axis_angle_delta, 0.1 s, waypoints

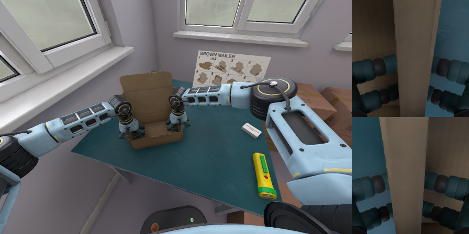R 521 -86 5, 0 0 -100, -6 100 0, 5, tips 19 -11 107, 19 10 106, -19 10 106, -19 -11 106. L 505 150 5, 0 0 -100, -7 100 0, 6, tips 19 12 107, 19 -10 106, -19 -10 106, -19 11 106. Base. Head -9 47. Camera 131 -12 533, 67 -11 -74, -16 -99 0

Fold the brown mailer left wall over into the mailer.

right position: 0.1 0.1 -0.3; rotation: -0.57 0.75 0.32 0.3; gripper: 0.0; thumb: 0.0 0.3 -0.2; index: 0.0 -0.4 -0.2; middle: 0.0 -0.3 -0.1; ring: 0.0 0.4 -0.2
left position: 0.1 -0.1 -0.1; rotation: 0.20 0.54 -0.82 0.2; gripper: 0.0; thumb: 0.0 -0.2 -0.1; index: 0.0 0.3 -0.3; middle: 0.0 0.4 -0.3; ring: 0.0 -0.4 -0.2
base: 1.2 0.3 -3.8
